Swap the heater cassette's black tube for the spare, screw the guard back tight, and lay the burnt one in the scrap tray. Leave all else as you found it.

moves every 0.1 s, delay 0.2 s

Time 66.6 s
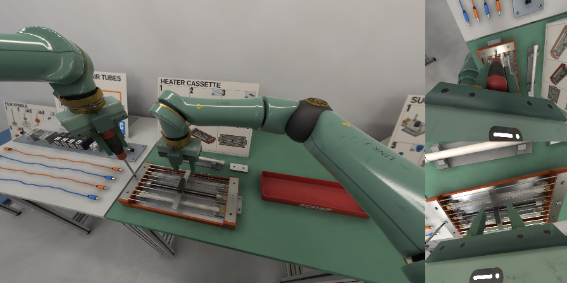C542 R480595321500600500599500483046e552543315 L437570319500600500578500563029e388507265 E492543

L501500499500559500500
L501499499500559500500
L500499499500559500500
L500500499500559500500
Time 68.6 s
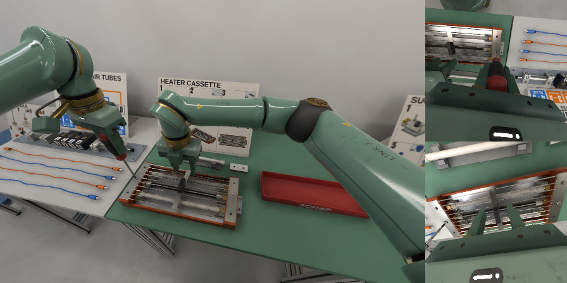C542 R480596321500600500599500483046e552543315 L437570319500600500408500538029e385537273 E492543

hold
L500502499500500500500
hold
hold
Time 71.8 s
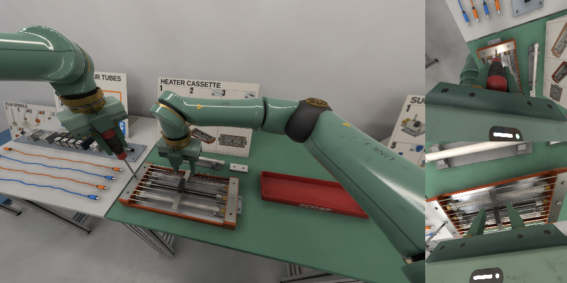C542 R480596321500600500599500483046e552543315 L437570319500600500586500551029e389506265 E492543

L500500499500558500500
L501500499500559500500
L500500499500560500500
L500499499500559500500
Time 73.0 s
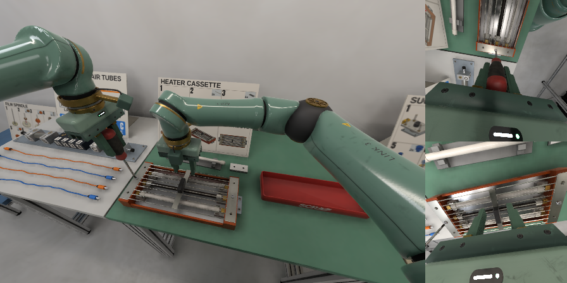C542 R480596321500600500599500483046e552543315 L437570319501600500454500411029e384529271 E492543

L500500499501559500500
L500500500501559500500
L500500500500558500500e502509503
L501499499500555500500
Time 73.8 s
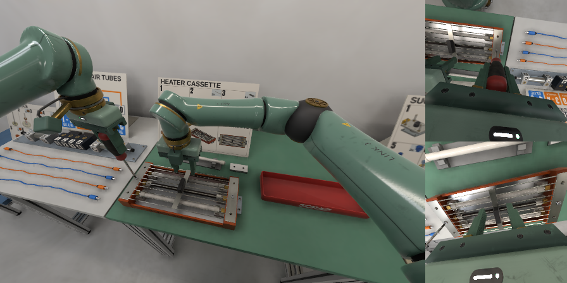C542 R480596321500600500599500483046e552543315 L437570319500600500405500532029e385538273 E492543

L500505500
hold
L500503499
hold
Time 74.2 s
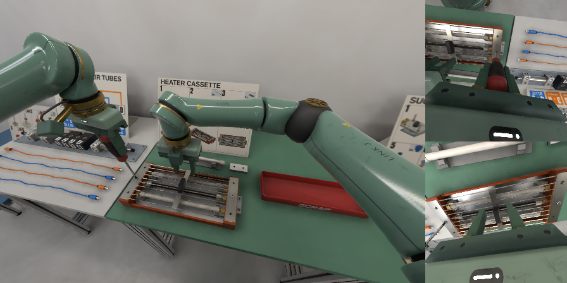C542 R480596321500600500599500483046e552543315 L437572319500600500405500532029e385539273 E492543

L500503499500496500500
L500503499499476500500
L500503500499455500500
L500503500499445500500
L500503500499442500500
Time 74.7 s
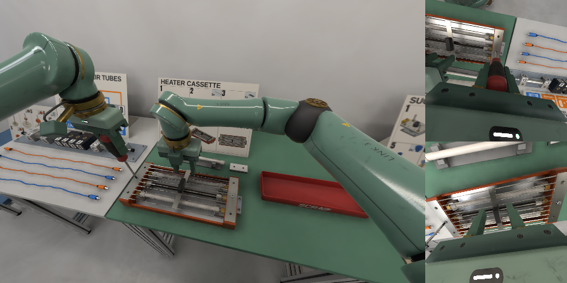C542 R480596321500600500599500483046e552543315 L437572319501600501400501499029e384536272 E492543

L499504500499442500500
L499504500499442500500
L499504500499441501500
L500504500499442501500
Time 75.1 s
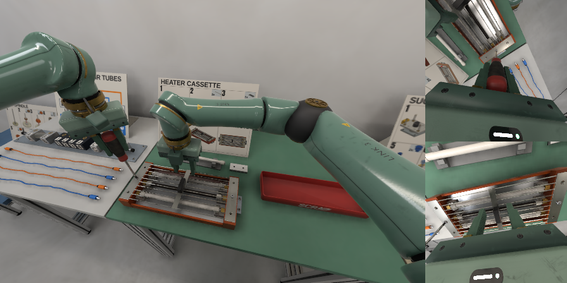C542 R480596321500600500599500483046e552543315 L437572319501600500428501431029e384529270 E492543

L499504500499442501500
L499504500500443500500
L499504500500442500500
L499504500499443500500
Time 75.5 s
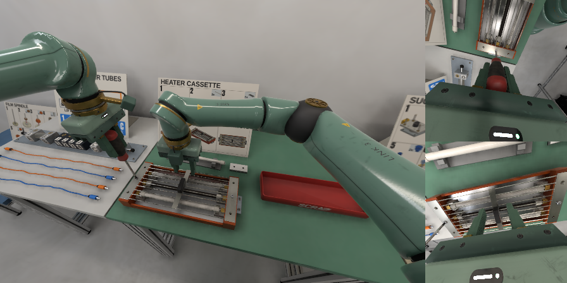C542 R480596321500600500599500483046e552543315 L437572319501600500505500400029e384521269 E492543

L499504500499442500500
L499504500499442500500
L500504500499443500500
L500504500499443500500
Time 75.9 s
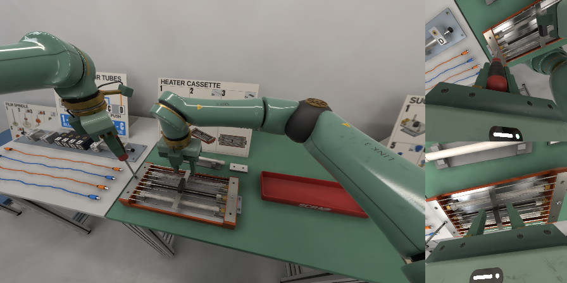C542 R480596321500600500599500483046e552543315 L437572320501600500585500447029e386515267 E492543

L500504499500442500500
L500504499500442500500
L500504500499443500500
L500504500499442500500e505491499
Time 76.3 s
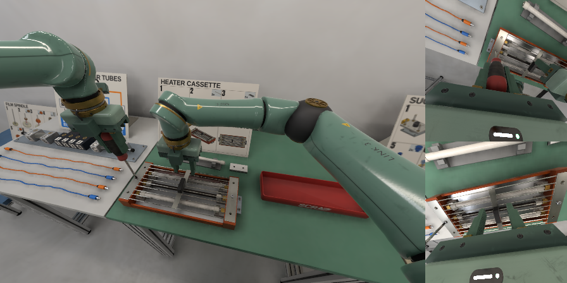C542 R480596321500600500599500483046e552543315 L437572319500600501596500529029e388507266 E492543

L500504500500443500500e500499499
L500503500500448499500e500499499
L499499500500479499500
L500495500500512499500
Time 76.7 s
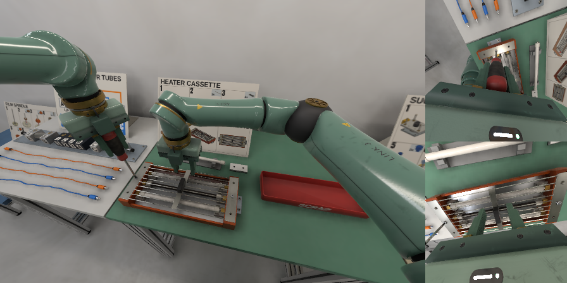C542 R480596321500600500599500483046e552543315 L437571319500600500551500586029e390504265 E492543

L500494499501538500500
L500496499501553500500
L500499499500559500500
L500500500500558500500
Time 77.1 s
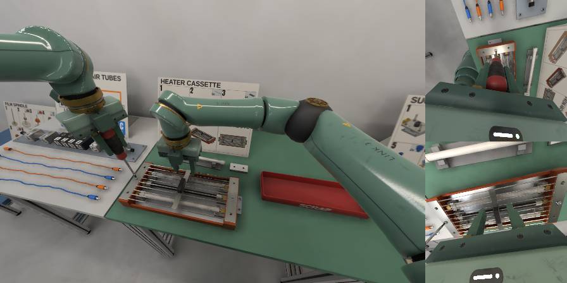C542 R480596321500600500599500483046e552543315 L437570319500600500573500569029e388508265 E492543

L501500500500558500500
L501499499500559500500
L500499499500559500500
L500500499500559500500
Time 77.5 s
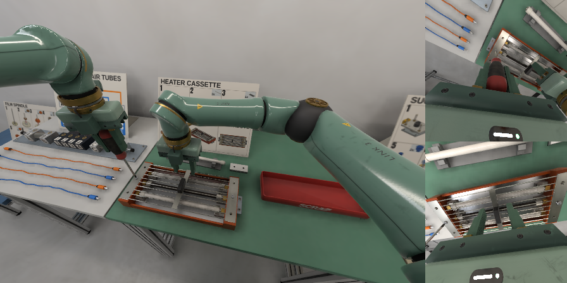C542 R480596321500600500599500483046e552543315 L437570319501600500599499487029e385516267 E492543

L500500499501559500500
L501500499501558500500
L501500499500559501500
L501499499500559501500
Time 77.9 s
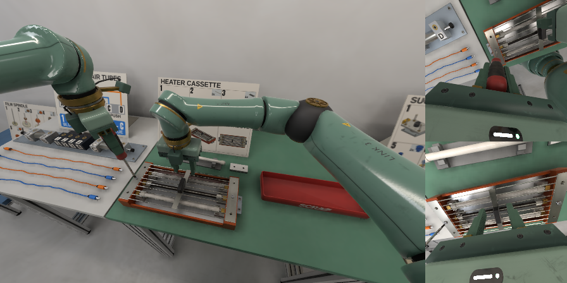C542 R480596321500600500599500483046e552543315 L437570319501600500541500409029e384523269 E492543

L501499499500559500500
L500500499500559500500
L500500499500558500500
L500500499500559500500
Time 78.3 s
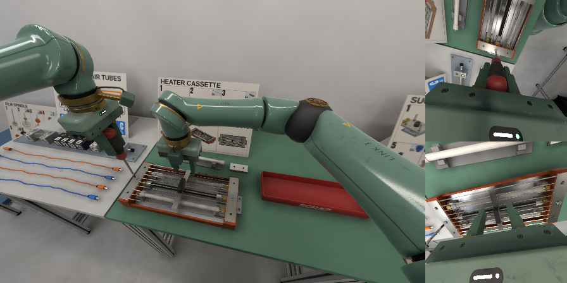C542 R480596321500600500599500483046e552543315 L437570319500600500454500411029e384530271 E492543

L501500499500559500500
L501500500500559500500e502511503
L500499500500558500500e500506501
L500499499500555500500e500501500
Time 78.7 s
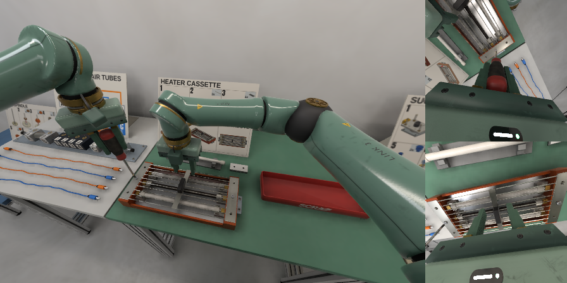C542 R480596321500600500599500483046e552543315 L437570319500600500405500469029e385537273 E492543

L500500499500535500500
L500501499
L501505499
L500507500500500500500
